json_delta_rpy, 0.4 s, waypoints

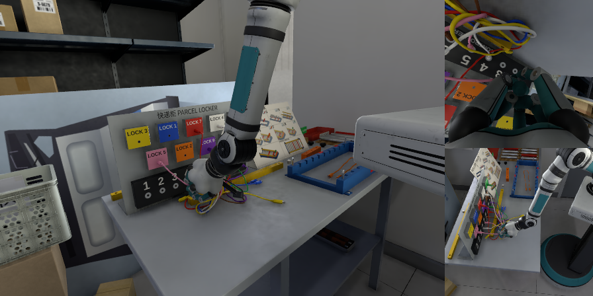R 507 451 85, 66 38 -65, -24 92 30, 25, tips 0 17 121, 5 0 143, -15 -21 75, 12 -15 97, -6 0 143. Base. Camera -130 504 386, 94 -23 -27, -26 -96 -7

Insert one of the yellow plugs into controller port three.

{"arm": {"position": {"x": -9.1, "y": 3.4, "z": -3.4}, "grip": 0.20, "thumb": {"thumb_x": 0.0, "thumb_y": 11.3, "thumb_z": -19.2}, "index": {"index_x": -8.0, "index_y": 0.7, "index_z": -4.9}, "middle": {"middle_x": 1.9, "middle_y": 2.8, "middle_z": 15.3}, "ring": {"ring_x": 0.0, "ring_y": -2.1, "ring_z": -3.9}, "little": {"little_x": 8.6, "little_y": 0.6, "little_z": -5.1}}, "base": {"forward": 0.0, "left": -0.1, "turn_left": 0.0}}
